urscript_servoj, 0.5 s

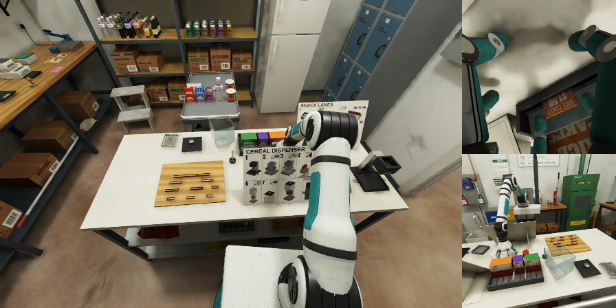R joints 7 54 84 8 27 -21, 730 -61 32, 26 3 -97, 96 13 26, 114, tips 0 -63 147, 59 -19 147, 37 54 146, -37 54 146, -59 -19 147. Torso joints 771. Base. Camera 21 191 854, 65 4 -76, 7 -100 0
servoj([0.1159, 0.9500, 1.4625, 0.1379, 0.4782, -0.3610])
rq_move(72)
set_thumb([0.000, -0.063, 0.147])
set_index([0.059, -0.019, 0.147])
set_middle([0.037, 0.054, 0.146])
set_ring([-0.037, 0.054, 0.146])
set_little([-0.059, -0.019, 0.147])
set_torso([0.771])
set_base([0.000, 0.000, 0.0000])

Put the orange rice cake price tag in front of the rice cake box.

servoj([0.1194, 0.9040, 1.4969, 0.1347, 0.4901, -0.3616])
rq_move(78)
set_thumb([0.000, -0.062, 0.147])
set_middle([0.037, 0.051, 0.147])
set_ring([-0.037, 0.050, 0.146])
set_little([-0.059, -0.020, 0.147])
set_base([0.000, 0.000, 0.0001])
